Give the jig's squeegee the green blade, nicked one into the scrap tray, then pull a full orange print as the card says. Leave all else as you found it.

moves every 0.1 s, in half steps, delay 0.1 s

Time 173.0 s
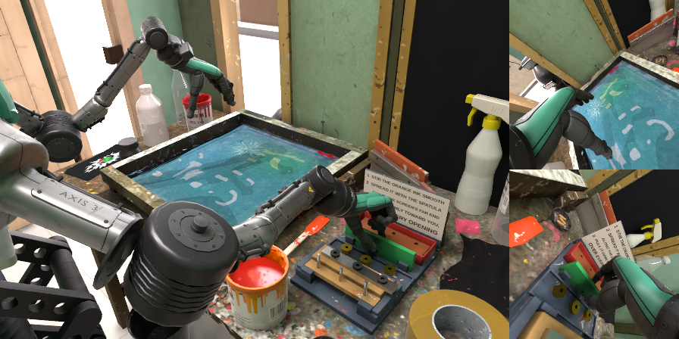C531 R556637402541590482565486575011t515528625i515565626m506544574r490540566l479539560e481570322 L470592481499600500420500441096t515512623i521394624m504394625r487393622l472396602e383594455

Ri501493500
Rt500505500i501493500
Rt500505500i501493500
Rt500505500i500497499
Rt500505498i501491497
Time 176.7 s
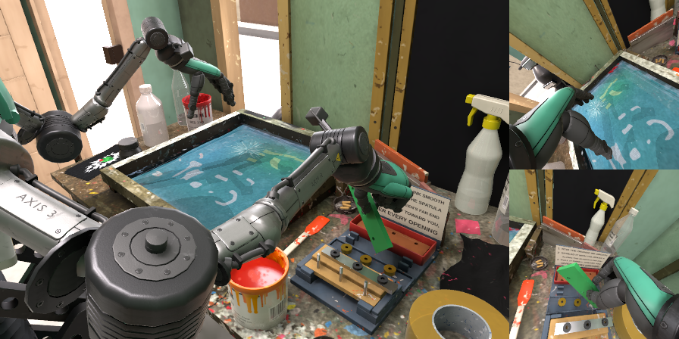C531 R549610393493595530595498530000t515537624i516554626m506545563r490542556l478542551e480558303 L470592481499600500420499441096t515512623i521394624m504394625r487393622l472396602e383594455

R482482468542546550500
R480490469539548551500
R478498468537548553500
R478506468536548554500
R476514468534550554500
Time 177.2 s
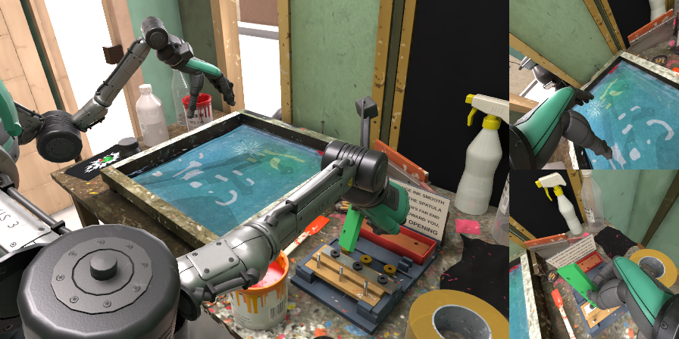C531 R544606386476569568592538495000t515537624i516554626m506545563r490542556l478542551e475555293 L470592481499600500420499441096t515512623i521394624m504394625r487393622l472396602e383594455

R476520468532552553500
R476526470531552551500
R473532471529550550500
R473536473527548550500
R474538476526548547500
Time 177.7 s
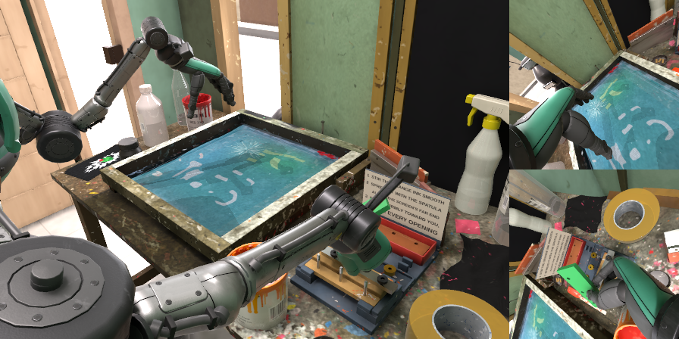C531 R538611379490536593557579476000t515537624i516554626m506545563r490542556l478542551e470550285 L470592481499600500420499441096t515512623i521394624m504394625r487393622l472396602e383594455

R474540476522546544500
R473540477519544541500
R477540481518540539500
R476538482516538536500
R480534484514534531500
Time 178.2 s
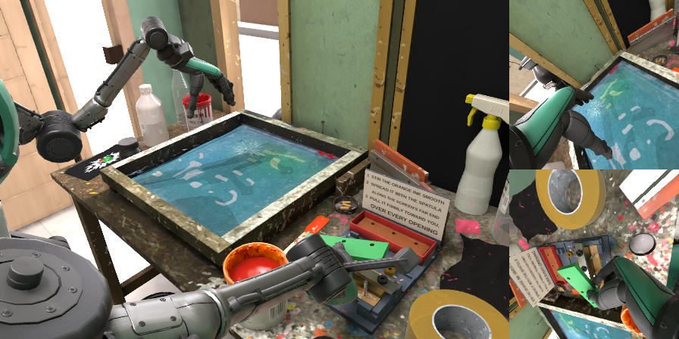C531 R532621374519518597513597479000t515537624i516554626m506545563r490542556l478542551e467547282 L470592481499600500420500441096t515512623i521394624m504394625r487393622l472396602e383594455

R481530486511530526500
R488518492508518517500
hold
hold
hold
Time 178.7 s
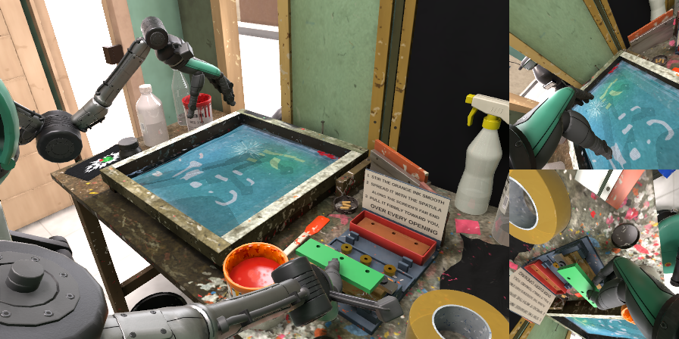C531 R530626371533516593494599485000t515537624i516554626m506545563r490542556l478542551e466546281 L470592481499600500420500441096t515512623i521394624m504394625r487393622l472396602e383594455

hold
hold
R500500500
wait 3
R499504502500504500500
R499508504
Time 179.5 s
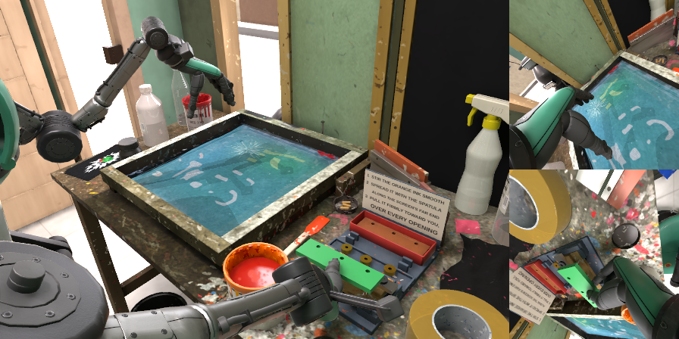C531 R530626371533516593495599485000t515537624i516554626m506545563r490542556l478542551e466547281 L470592481499600500420499441096t515512623i521394624m504394625r487393622l472396602e383594455

R499510504501504502500
R499510502501504502500
hold
Rt505524490r500501500
hold
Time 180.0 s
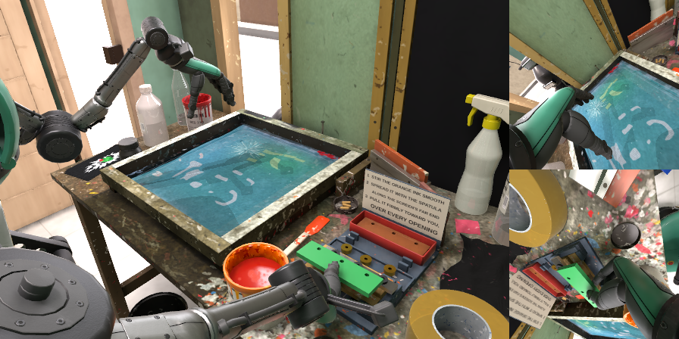C531 R530629372536515592493599486000t515537624i516554626m506545563r490542556l478542551e466548281 L470592481499600500420499441096t515512623i521394624m504394625r487393622l472396602e383594455

hold
hold
R498500499
R498502499
R498504499501498498500
R500504500
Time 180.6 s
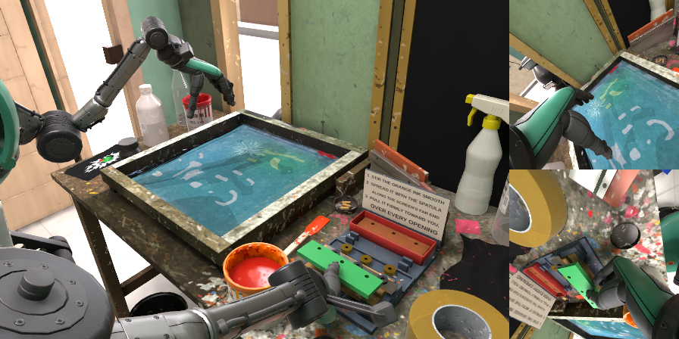C531 R530629372536515592493599486000t516537624i516554626m506545563r490543556l478542551e466548281 L470592481499600500420500441096t515512623i521394624m504394625r487393622l472396602e383594455

R500504500
R500506500
R498508499
R498510499
R500510500
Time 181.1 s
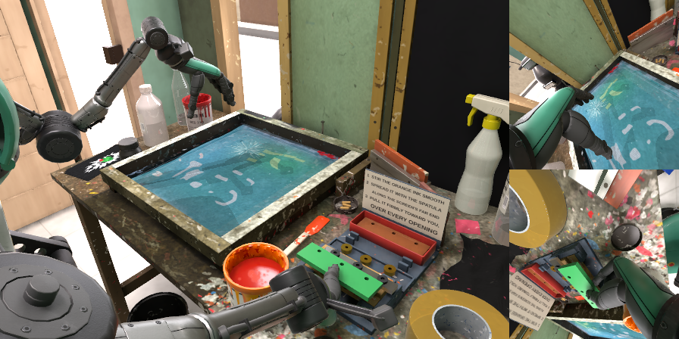C531 R530631372535515593494599486000t516537624i516554626m506545563r490543556l478542551e466550282 L470592481499600500420499441096t515512623i521394624m504394625r487393622l472396602e383594455

R500510500
R500510500
R500512500
R500510500
R498510499
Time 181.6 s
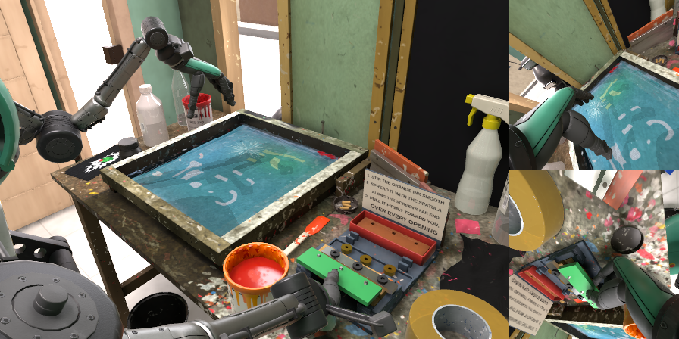C531 R530634372535515593494599486000t516537624i516554626m506545563r490543556l478542551e466552282 L470592481499600500420500441096t515512623i521394624m504394625r487393622l472396602e383594455

R500510500e505502506
R500510500
R500510500
R498512499
R500506500
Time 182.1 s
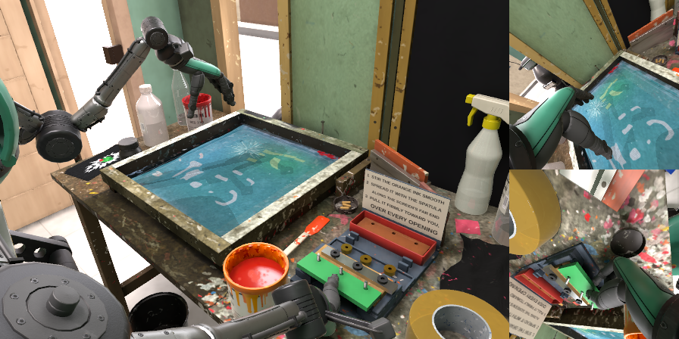C531 R530637372535515593494599486000t516537624i516554626m506545563r490543556l478542551e467554283 L470592481499600500420500441096t515512623i521394624m504394625r487393622l472396602e383594455

hold
hold
Rt502518493i503481492
R499498498t501506498i501493498
R497498497t500499500i498500500
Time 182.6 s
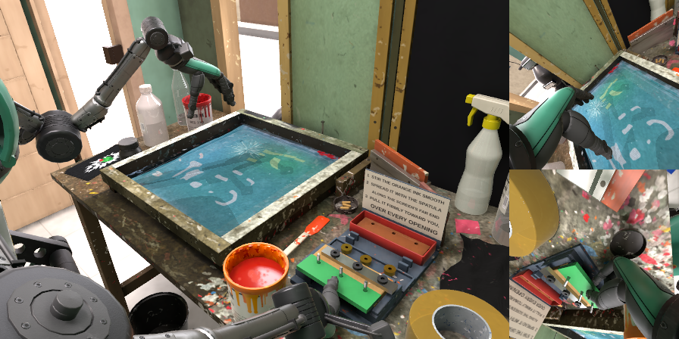C531 R530638372535515593494599486000t516537624i519554626m506545563r490543556l478542551e467554284 L470592481499600500420499441096t515512623i521394624m504394625r487393622l472396602e383594455

R499498496t499499500i495501499
R493500494t500498500i499501499
R489498488t500498500i499502499
R482494482t500495500i498506500m500500502r500499501l500499501
R478490481502500501500t500494500i498509499r500500503l500500503
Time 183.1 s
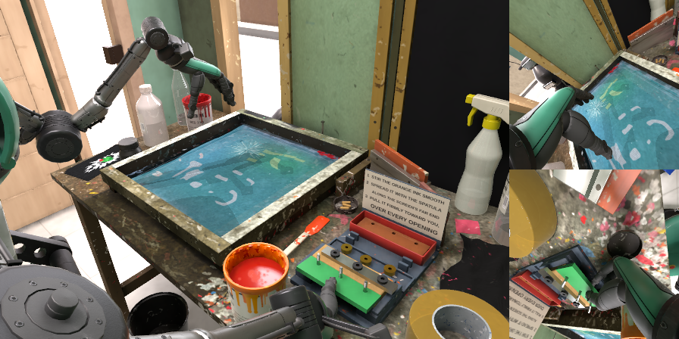C531 R528638370535515592494599486002t516534624i517558626m506545562r490543556l478542551e466553283 L470592481499600500420499441096t515512623i521394624m504394625r487393622l472396602e383594455

R480490482t499497500i498508499m500499507r500498506l500499504
R484490485i499503499m500499504r500499503l501498506
Ri500499500m500499507r500497504l501498503
Rm500500505r500498503l500500502
Rm500500505r500499503l500500502
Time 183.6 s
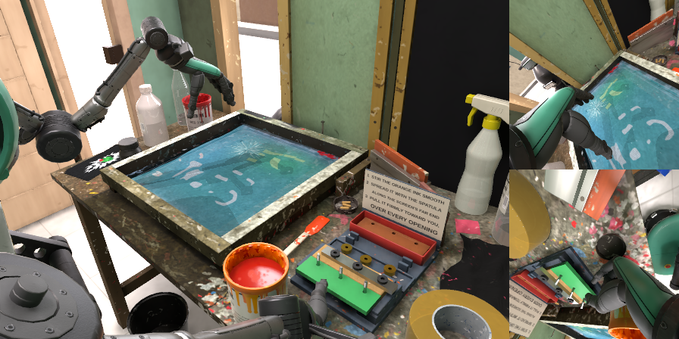C531 R524635366535515593494599487010t515529624i515566625m506543569r490541562l478540557e465548280 L470592481499600500420500441096t515512623i521394624m504394625r487393622l472396602e383594455

Rr500500502
R500496500
R500484500r500501501
R500470500r500501501l501499501
R500464500
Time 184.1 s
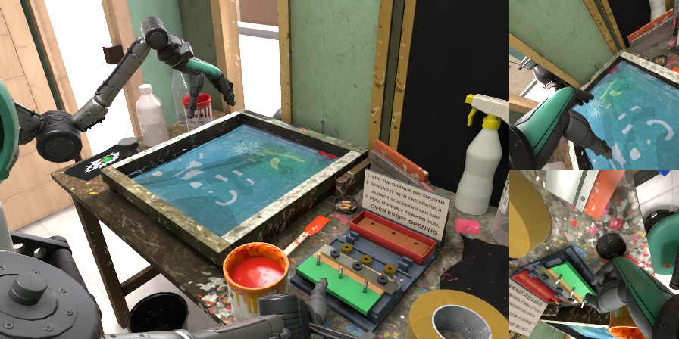C531 R524634366535515593494599487009t515529624i515564625m506543574r490540565l478540559e465547280 L470592481499600500420499441096t515512623i521394624m504394625r487393622l472396602e383594455

R504464501499498498500
R509468505496482486500
R515472506493466473500
R521472508490454462500
R522472511488450457500
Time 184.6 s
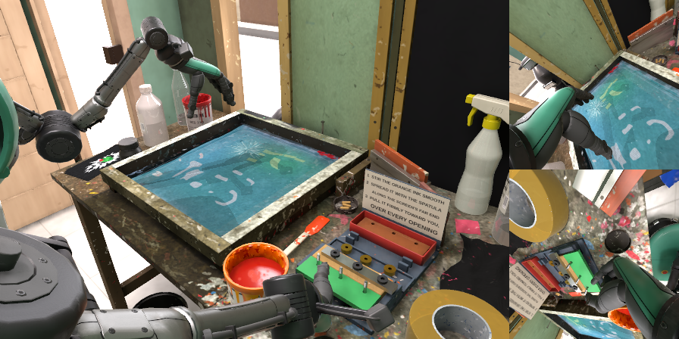C531 R525626367525515596505599484009t515529624i515564625m506543574r490540566l479539560e465541279 L470592481499600500420500441096t515512623i521394624m504394625r487393622l472396602e383594455

R524468511487446452500
R521468513484444449500
R523466513483442445500
R525468516482440442500
R525472516480440442500
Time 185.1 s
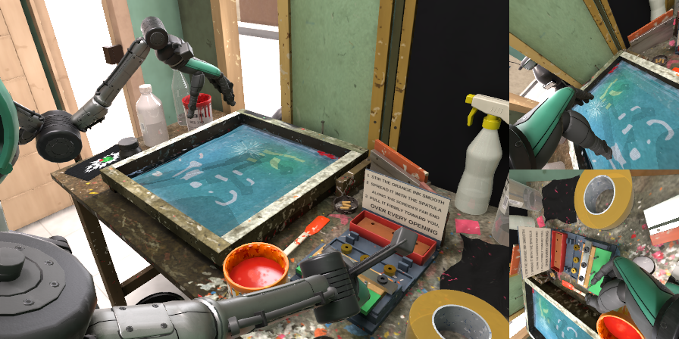C531 R530618370485526595553583486009t515529624i515564625m506543574r490540566l479539560e466544280 L470592481499600500420500441096t515512623i521394624m504394625r487393622l472396602e383594455

R524476518478442441500
R522482519476442441500
R522486519474444440500
R519492520472446440500
R517498520471448441500
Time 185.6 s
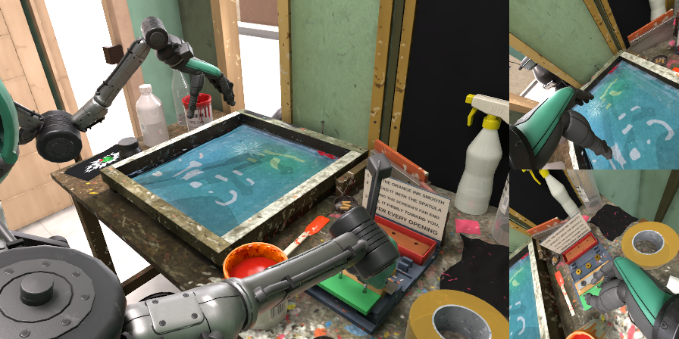C531 R535614374461560570589544512009t515529624i515564625m506543574r490540566l479539560e469551285 L470592481499600500420500441096t515512623i521394624m504394625r487393622l472396602e383594455

R515506521470450445500
R515510519469454449500
R513514519471456452500
R511518518469460455500
R510520515470464460500
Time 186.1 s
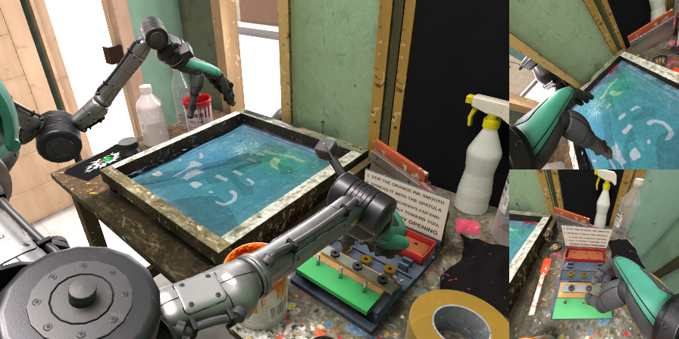C531 R540617377475591533588507547009t515529624i515564625m506543574r490540566l479539560e472557290 L470592481499600500420500441096t515512623i521394624m504394625r487393622l472396602e383594455

R510520515471468464500
R509518513472472467500
R507516512477476472500
R504510507486486485500
hold
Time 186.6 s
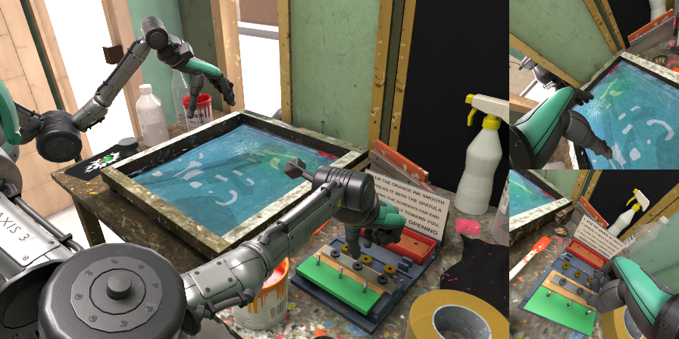C531 R544622380500600504572497570009t515529624i515564625m506543574r490540566l479539560e474561296 L470592481499600500420500441096t515512623i521394624m504394625r487393622l472396602e383594455

hold
hold
Rt500499501i500502501
Rt500490502i499512502
Rt500476502i499526502
Rt500466499i500534498
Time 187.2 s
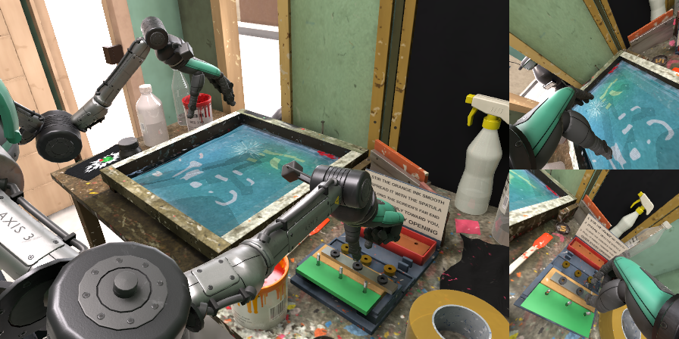C531 R544623380501600502570498571014t515527625i515568626m506543574r490540566l479539560e475561297 L470592481499600500420500441096t515512623i521394624m504394625r487393622l472396602e383594455

Rt500469497i501528496
hold
hold
hold
hold
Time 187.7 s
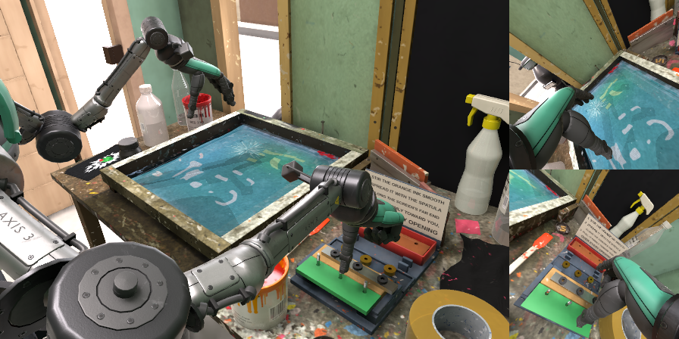C531 R544623380501600502570498571070t515489623i515606624m506543574r490540566l479539560e475561297 L470592481499600500420500441096t515512623i521394624m504394625r487393622l472396602e383594455

R500502500t500509501i500495501
R500506500t500515501i500489501e502494499
R500512500t500514499i500489501
R501514498t500511493i500488496
R498516499t501511486i500487488
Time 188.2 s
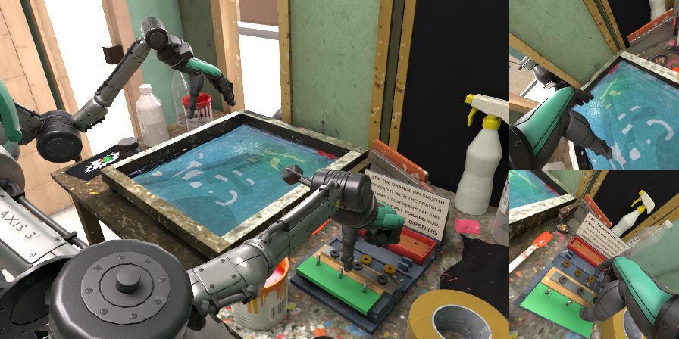C531 R544625380501600502570498571050t515504623i515594625m506543574r490540566l479539560e475561297 L470592481499600500420499441096t515512623i521394624m504394625r487393622l472396602e383594455

R498518499501500498500t501510485i501486483
R500518500t501509489i501489487
R500516500t501511494i501490494
R499512502t499502499i499501501l500500499
R500508500t500507498i501495498m500500498r500500498l500500498
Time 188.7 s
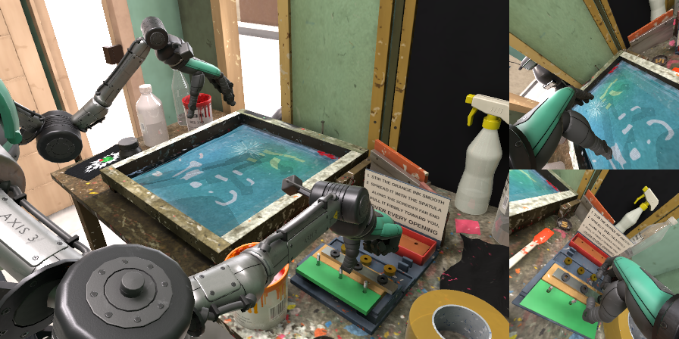C531 R544629380502600502570497571023t517520607i516573608m506543574r490540566l479539560e475563297 L470592481499600500420500441096t515512623i521394624m504394625r487393622l472396602e383594455

Rt500502500i500497500m500500501r499500500l500501500
R498500499i501496499m500500501r500500501l500500501
Rt501501500r500500501l500500501
Ri501495499m500500499
Rt500506498i501491497m500500497r500500497l500500497
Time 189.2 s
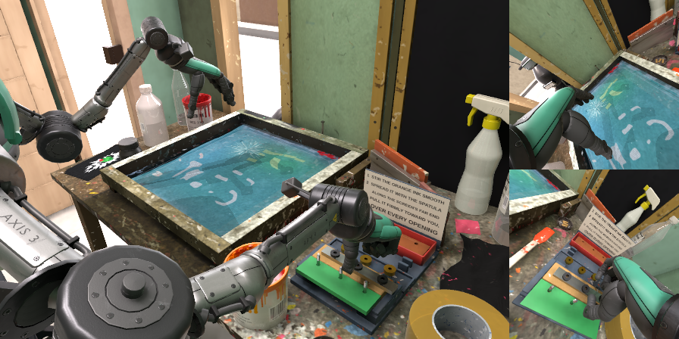C531 R544630380502600502570497571018t517524606i517570607m506543574r490540566l479539560e475563298 L470592481499600500420500441096t515512623i521394624m504394625r487393622l472396602e383594455

Rt500501500i500499500m499500500r500500499l501500500
Rt500499501i499504501m500500501r500500501l500500501
Rt500497501
R500500500
R500508500
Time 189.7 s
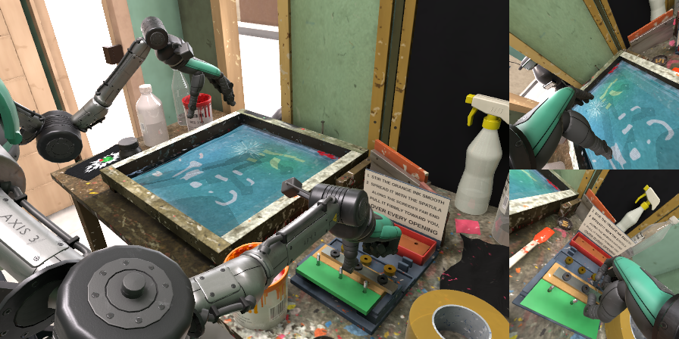C531 R544630380502600502570497571017t517524606i517569607m506543574r490540566l478539560e475563298 L470592481499600500420500441096t515512623i521394624m504394625r487393622l472396602e383594455

R499518502
R499530502
R502534501
R500528500
R500516500
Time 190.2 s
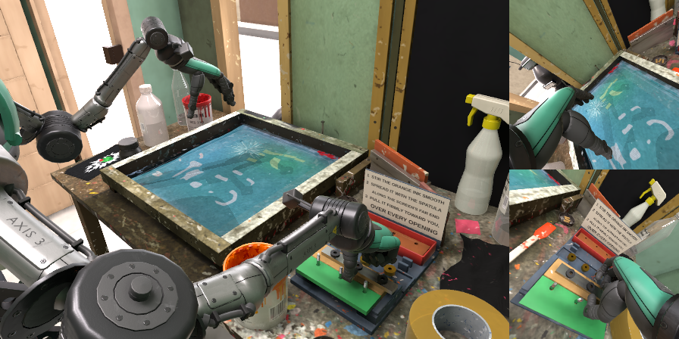C531 R544636380502600502570497571018t517524606i517570607m506543574r490540566l478539560e474566299 L470592481499600500420500441096t515512623i521394624m504394625r487393622l472396602e383594455

hold
hold
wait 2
R500502500
R500504500
R498504499
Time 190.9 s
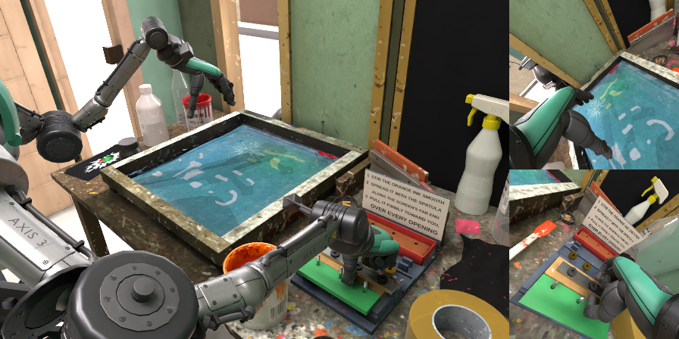C531 R544638380502600502570497571018t517524606i517570607m506543574r490540566l478539560e474567300 L470592481499600500420500441096t515512623i521394624m504394625r487393622l472396602e383594455

R498504499
R500504500
R500504500
R500500500
hold
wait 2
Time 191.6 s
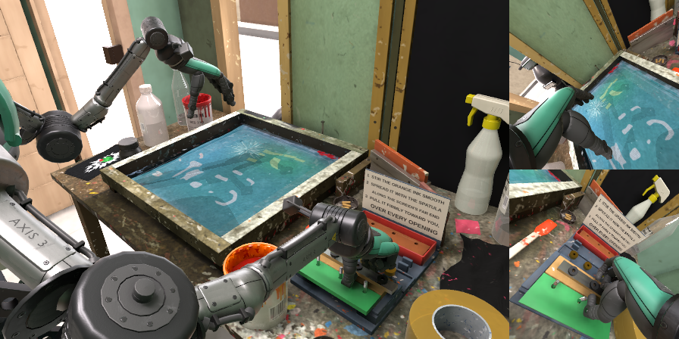C531 R544639380502600502570497571018t517524606i517570607m506543574r490540566l478539560e474567300 L470592481499600500420500441096t515512623i521394624m504394625r487393622l472396602e383594455

Rt500500501
hold
Rt500502500i500498500
R500500500t501505500i501495500
hold
Ri501495500
Rt500502500i500495500
Ri500495500
